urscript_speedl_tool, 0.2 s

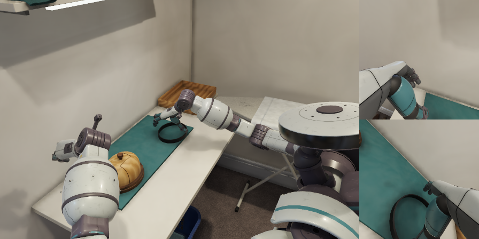R -58 872 1335, 11 98 16, -91 3 42, 119, tips 21 -40 133, 30 155 134, 5 156 135. L -391 655 825, -4 79 61, 100 0 6, 70, tips 21 -13 153, 30 -103 154, 6 -103 155. Base. Camera 936, 0 52 86, 100 1 0

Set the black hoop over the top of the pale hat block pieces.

speedl(in_tool([0.014, 0.000, 0.093, 0.00, 0.00, 0.00]), a=5) # right
rq_move(0) # right
set_thumb([0.000, 0.000, 0.000]) # right
set_index([0.000, 0.000, 0.000]) # right
set_middle([0.000, 0.000, 0.000]) # right
speedl(in_tool([0.000, 0.000, 0.000, 0.00, 0.00, 0.00]), a=5) # left
rq_move(105) # left
set_thumb([0.000, 0.000, 0.000]) # left
set_index([0.000, 0.000, 0.000]) # left
set_middle([0.000, 0.000, 0.000]) # left
set_base([0.000, 0.000, 0.00])
